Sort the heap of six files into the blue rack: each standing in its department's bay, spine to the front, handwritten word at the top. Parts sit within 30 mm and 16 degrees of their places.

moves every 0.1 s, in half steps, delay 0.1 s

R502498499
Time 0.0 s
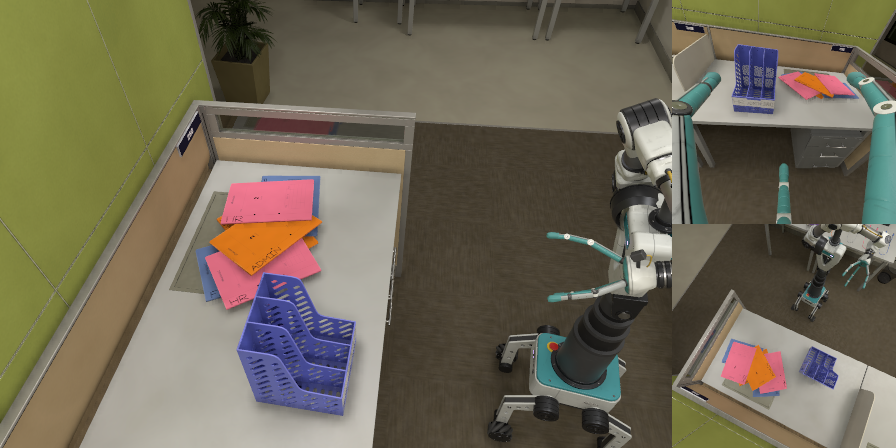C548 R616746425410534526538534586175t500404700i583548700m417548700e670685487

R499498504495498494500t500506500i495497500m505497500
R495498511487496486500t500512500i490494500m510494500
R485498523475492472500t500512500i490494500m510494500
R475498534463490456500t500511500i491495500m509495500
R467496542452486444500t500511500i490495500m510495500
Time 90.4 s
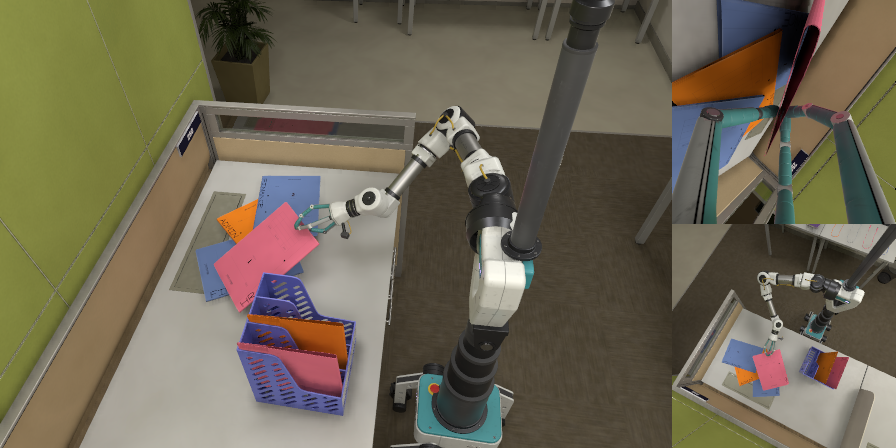C548 R451821542411544507456410504001t500488697i505501698m498503699e585751579

R479348500502498507500
R489372503505496506500i466482480
R511402514509486505500
R536426527515474504500
R570442545525458507500
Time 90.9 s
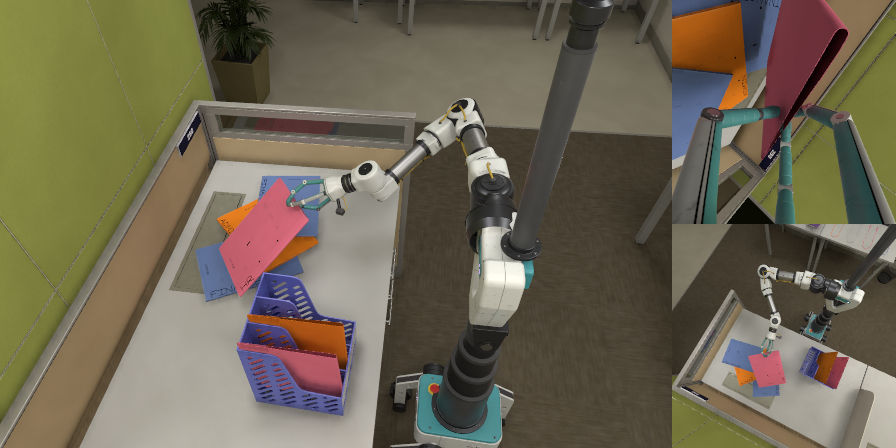C548 R449795544409542504458409499001t500489696i505502699m499504699e592744580

R597450560531442509500
R616454567534432512500
R626456568533424514500e627440466
R630468563525418514500e589442472
R633484551514412510500e544458484
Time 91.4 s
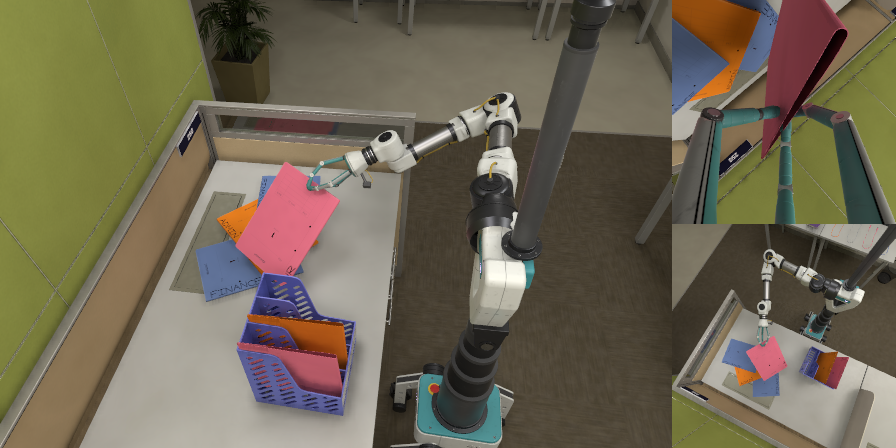C548 R465787552410539479469410469001t500489696i505502699m499504699e618738576

R630508532498410499500e494482500
R624534511483412487500e454508516
R611554491476420474500
R592566477473430465500
R570564473477444464500
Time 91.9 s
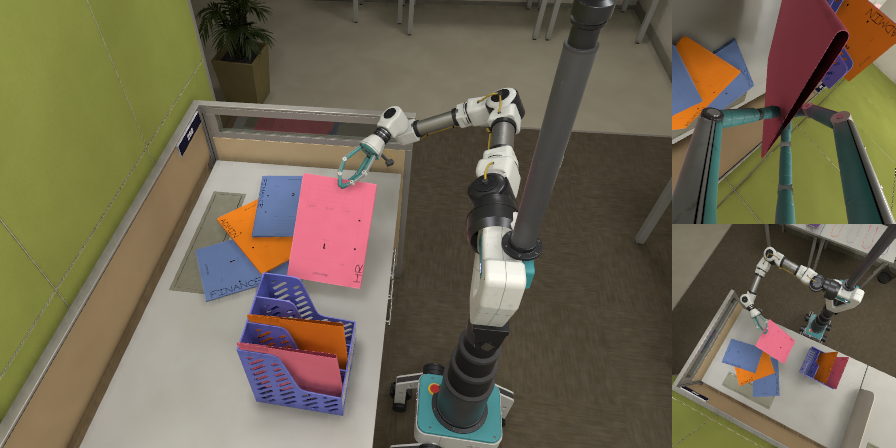C548 R494791555440538430491409459001t500489696i505502699m499504699e620733575

R550554473482458468500
R531536478490474476500
hold
R509506490498494493500
R504502495499496496500
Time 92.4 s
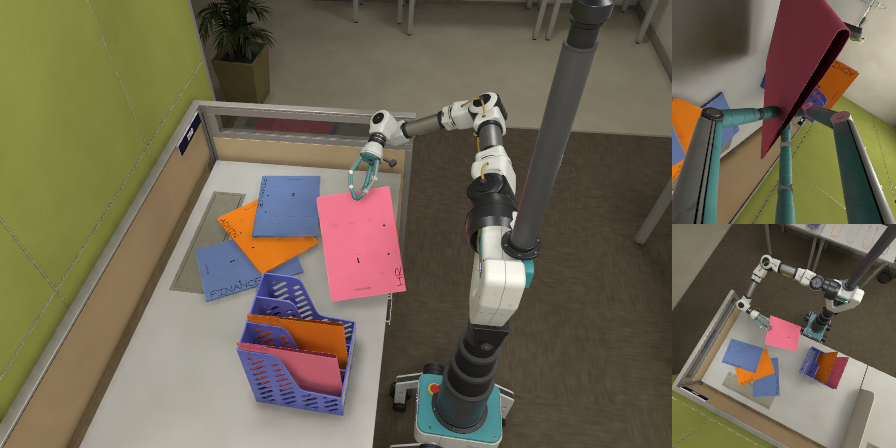C548 R503799550464539415484408465001t500489696i505502699m499504699e608739578

hold
hold
R503500497
R504520499
R505546504504500499500
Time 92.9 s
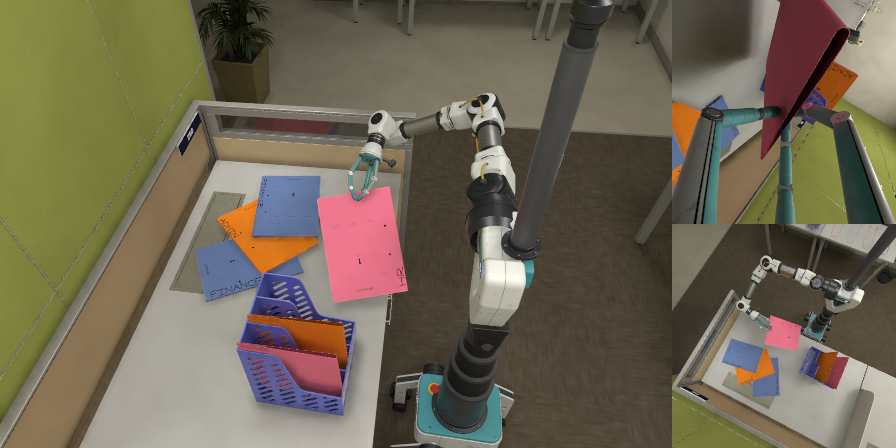C548 R504800550466539414483408464001t500489696i505502699m499504699e607740578

R506580508507498498500
R509606511511498497500
R511622514514498496500
R512630516514498496500
R513632514514498496500
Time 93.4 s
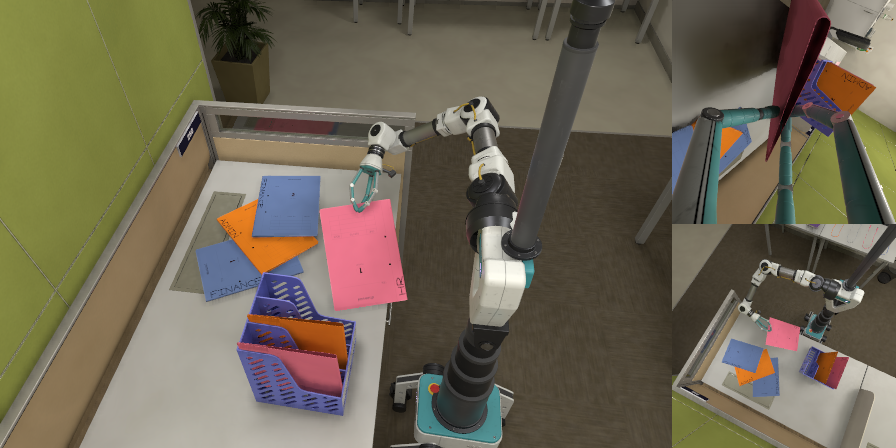C548 R505818553468544416482410459001t500489696i505502699m499504699e603743579

R513634514514498496500
R513630514516498496500
R511620512516498496500t500525490
R510600509518498497500
R505580504518498495500
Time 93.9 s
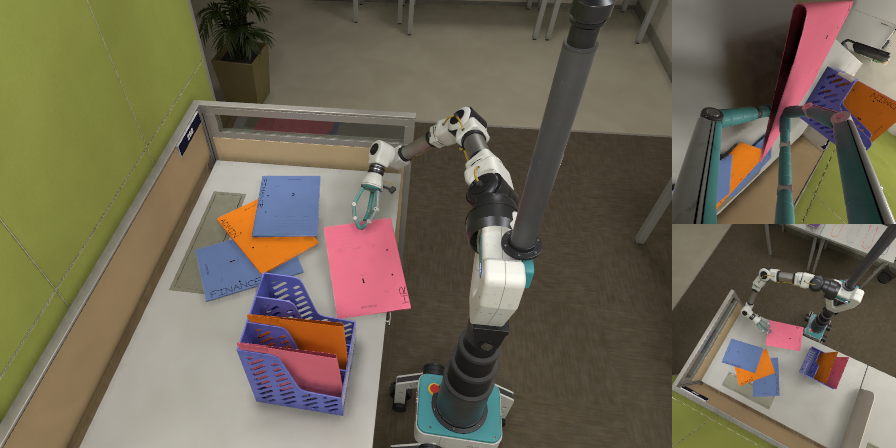C548 R507845556470552420481414452003t500485698i505502698m498503699e594752579

R504564499518498495500
R502552499518500495500
R503534497514500496500
hold
hold
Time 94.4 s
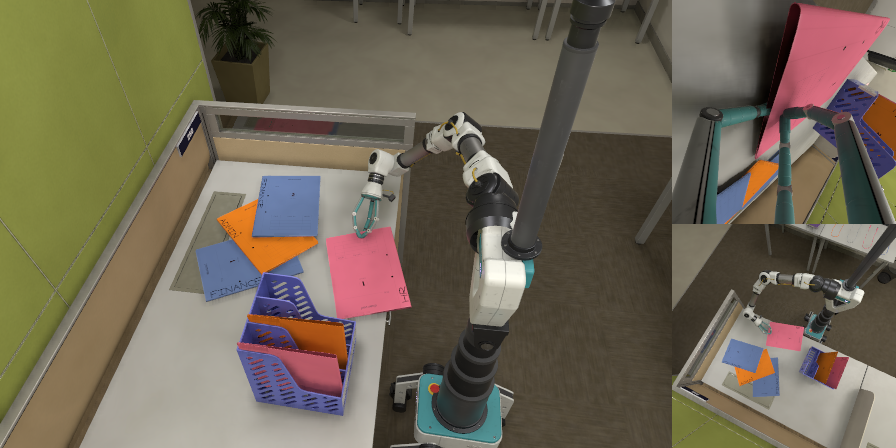C548 R507856557472558424480419445005t500483699i503503697m497503699e591757578

Ri469480482
R501500498
hold
R501500498509500496500t500523491i476485488m526484486
R501498498512500495500t500508498i491495497m509494497
R499496498516500494500t500499500i500500501m500500501
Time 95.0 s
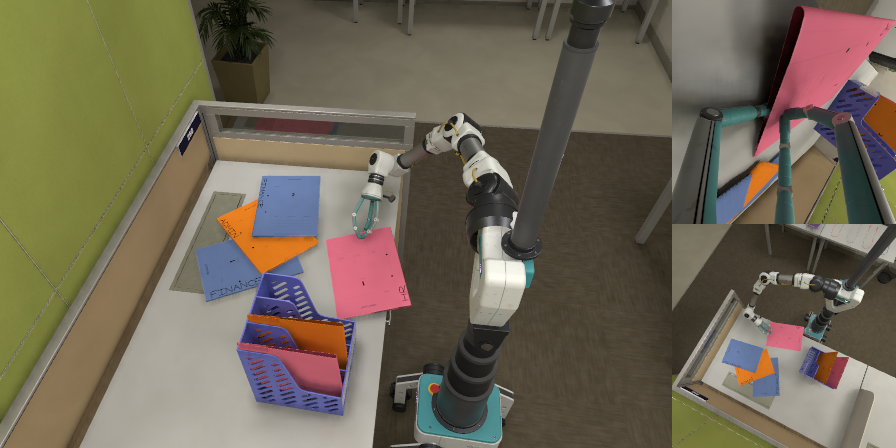C548 R507857557472559424479419445005t500483699i503504697m497503699e590757578

R499494496519500493500t500499500i501500500m499500500
R499494496519500493500t500498499i502500500m499499499
R501496498518500495500t500498499i502500499m499498499
R501494498518500495500t500495499i507502500m494501499
R502492501519500493500t500489500i517506501m482506500
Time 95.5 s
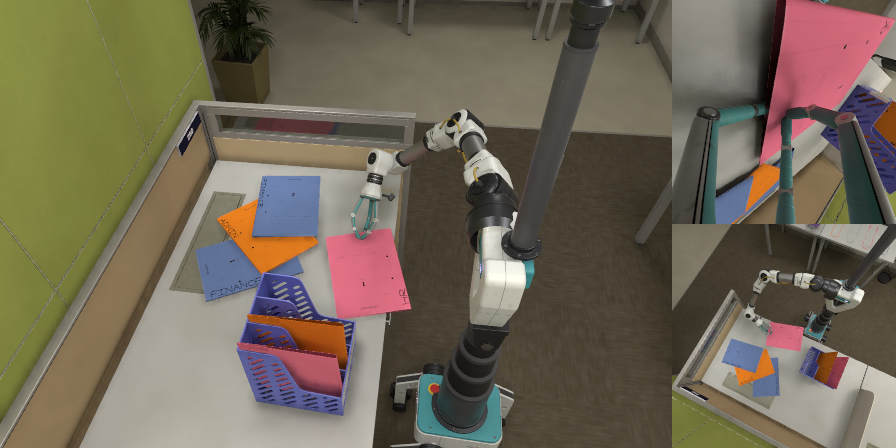C548 R507858557474566430477425438013t500479699i505507698m495508699e592754578

R504490507521500492500t500487500i521507501m477507500
R511490526517500492500t500486501i519507502m479506501
R520488545512500495500t500487501i505502501m495502501
R524472555t500488502i498499501m503499501
R522454552i495498500m506498500
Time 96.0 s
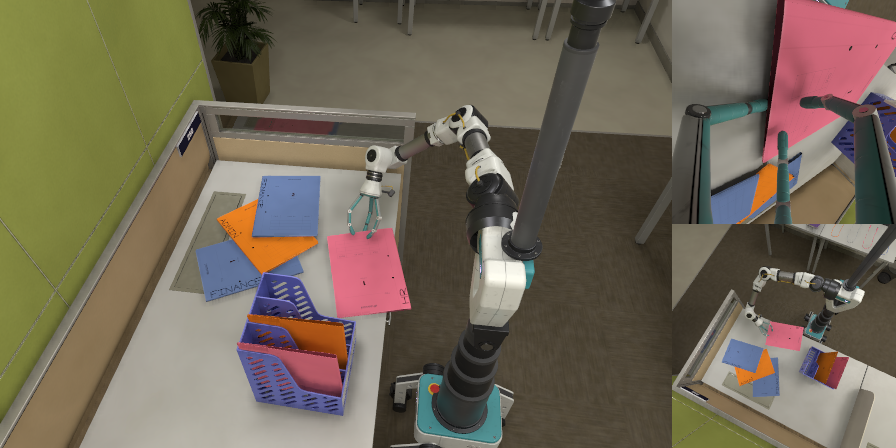C548 R508857561477575438474434430050t500470698i528515699m471515699e595750579

R519440543m504499500
R514436531t500505500
R510452517t500509500i499500500
Rt500511499
Rt500508500
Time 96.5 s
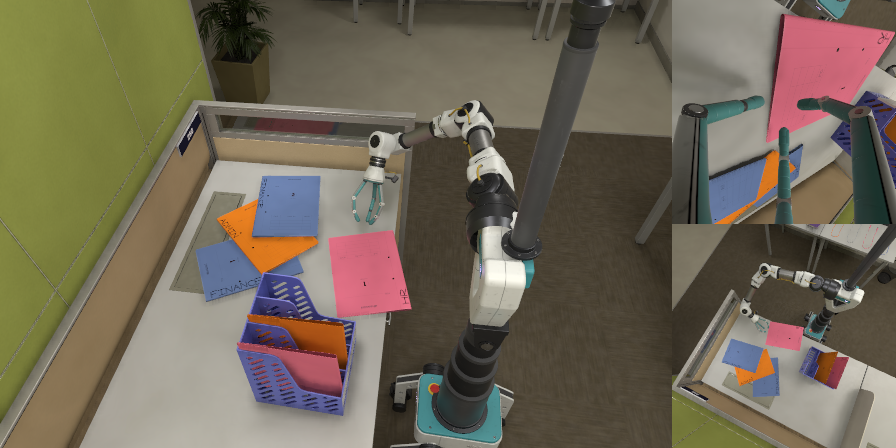C548 R512848569477576439473435429047t500464700i523513700m477513700e599746579

hold
Rt500502500
hold
hold
hold
R501496496
R499496496
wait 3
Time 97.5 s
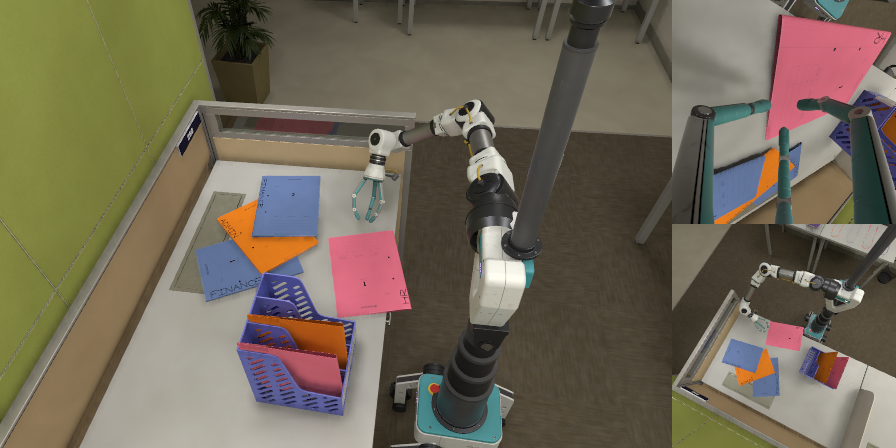C548 R512846570477576439473435429040t500474700i523513700m477513700e599746579

B499500500
B493501500
B482502500
B468504501
B456507501
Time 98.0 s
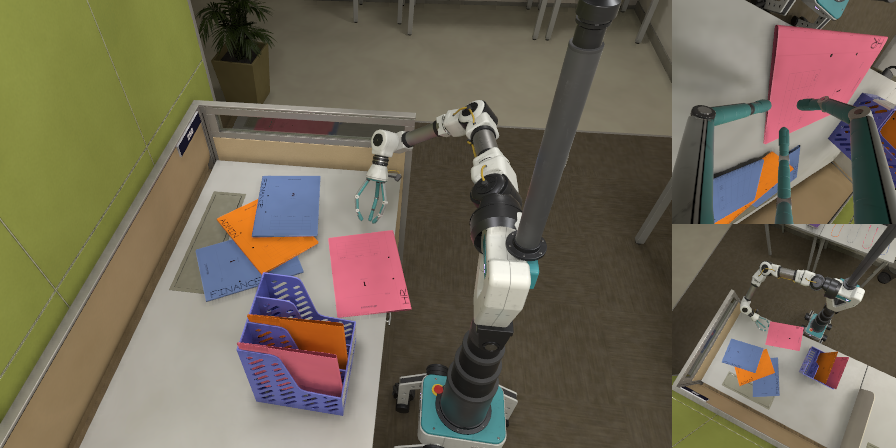C548 R516846569478576439473435429040t500474700i523513700m477513700e603746578

B448509501
B442509501
B438509502
R502496499 B438509502
B443508501
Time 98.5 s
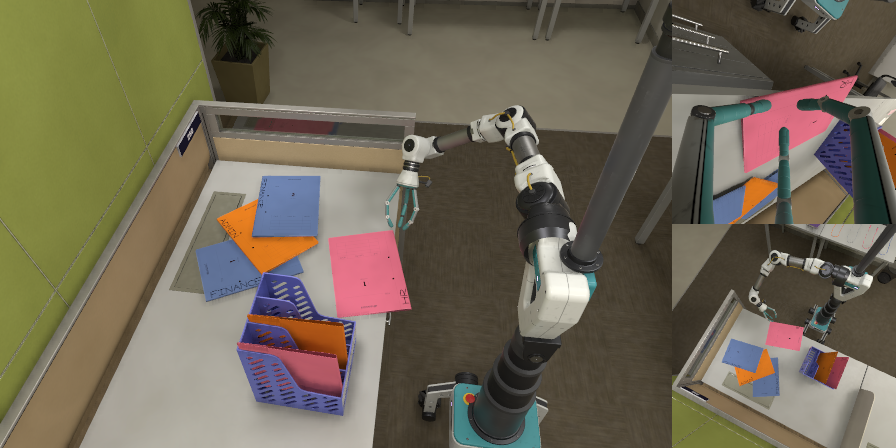C548 R545846558478576439474435429040t500474700i523513700m477513700e629746569

B450507500
B458506500
B469505501
B483503501
hold
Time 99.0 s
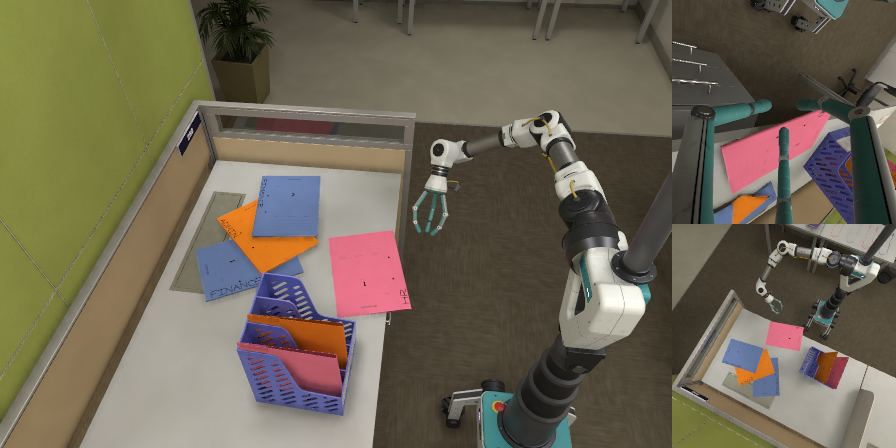C548 R566846551478576439474435429040t500474700i523513700m477513700e653746561

hold
hold
hold
hold
hold
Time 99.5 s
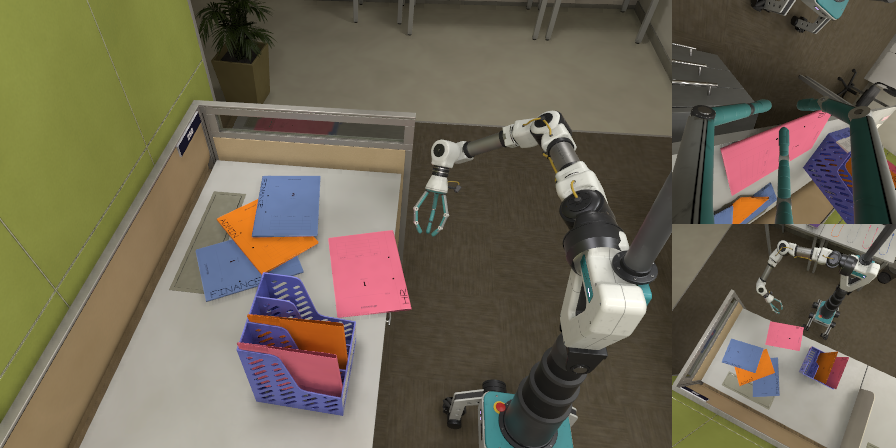C548 R567846551478576438474435429040t500474700i523513700m477513700e654746561

R502498486498490499500
R504498472496478501500
R502500451494458500500
R503500434492442500500
R502500415490426499500
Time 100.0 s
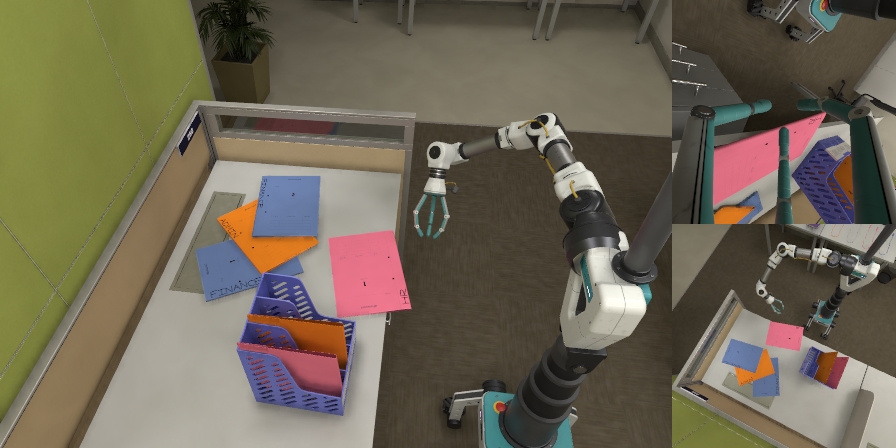C548 R567846546486574434484433428040t500474700i523513700m477513700e651748561

R503498405490414499500
R502494399491404502500
R502492399493400502500
R503490403496400505500
R504490407496400505500e391518472
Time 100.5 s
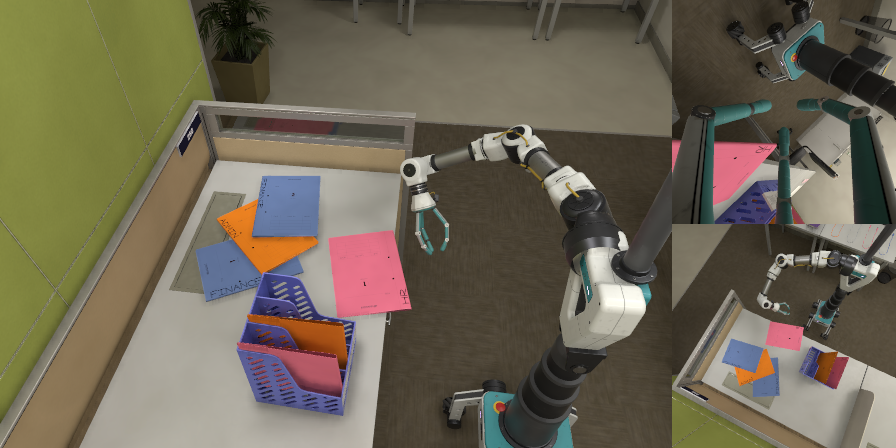C548 R570846529523570433523429434040t500474700i523513700m477513700e633756559

R506488414498400508500e400512471
R506488421500398508500
R505490424499398510500
R506490429499400512500
R504492435499400512500
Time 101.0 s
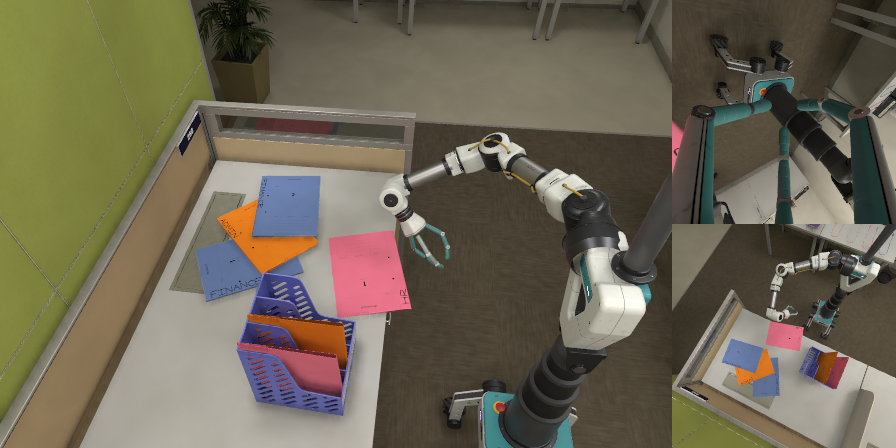C548 R573845514557572460563430466040t500474700i523513700m477513700e614759553

R501492438499400512500
R500496442500400513500
R495496444500400513500e426488462
R492500448502400513500e422472459
R490500449503400511500e419460456
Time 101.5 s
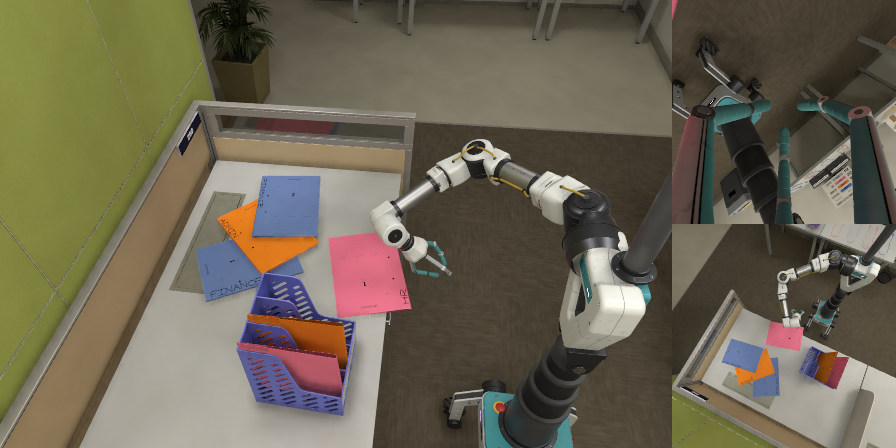C548 R574844505563577508575437521040t500474700i523513700m477513700e600759546

R487502450505400512500e417454449
R484504454505400510500e422462446
R480504453505402510500e424460440
R476506453508402509500e423460434
R472508452510402509500e425464428
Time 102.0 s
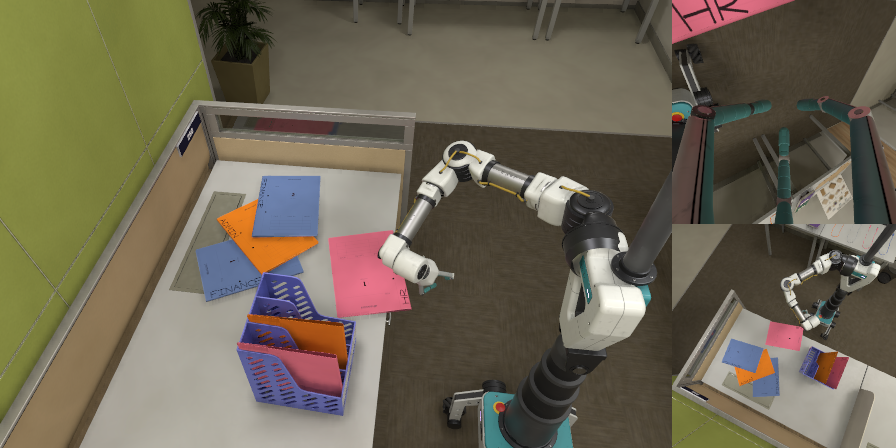C548 R569846498537580547549440564040t500474700i523513700m477513700e583751536

R470510454512400508500
R466510451515400506500
R463510448517402507500
R460510445521402508500
R459510442522404509500
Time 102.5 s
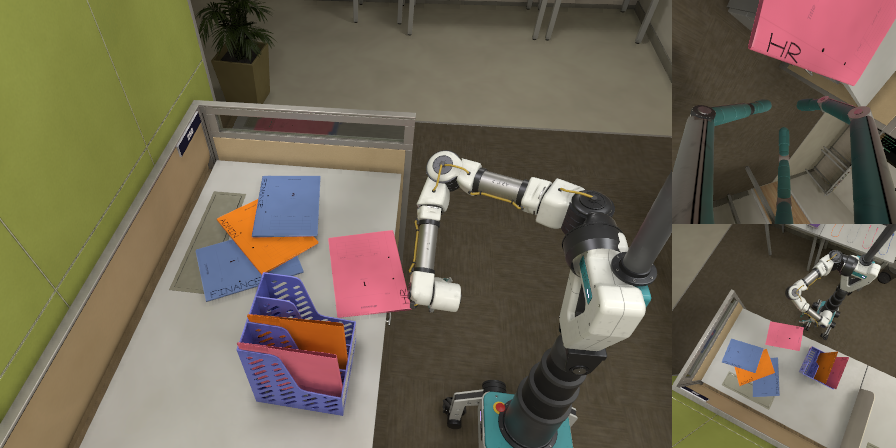C548 R559848490494576565502435576040t500474700i523513700m477513700e568747520

R457512440527404508500
R458512438527406508500
R461510441527412508500
R466508444525422507500
R474506455521438506500
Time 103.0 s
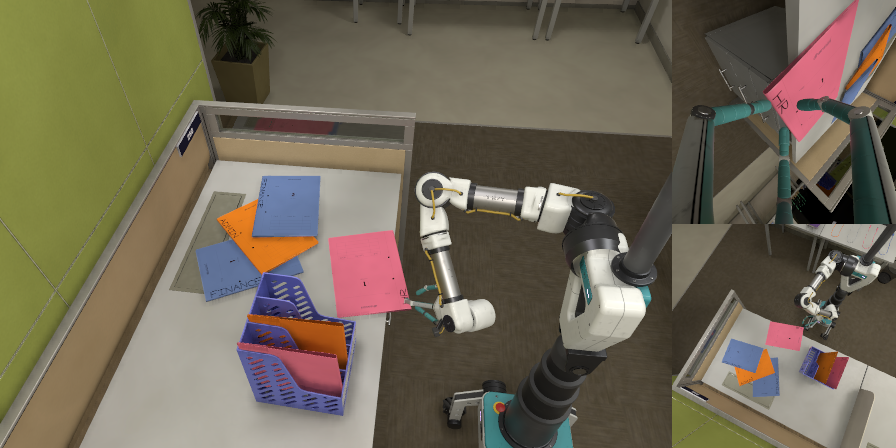C548 R547850478449563559463422551040t500474700i523513700m477513700e558747500

R481504465517454505500
R487500480
R495498488506486502500
hold
hold
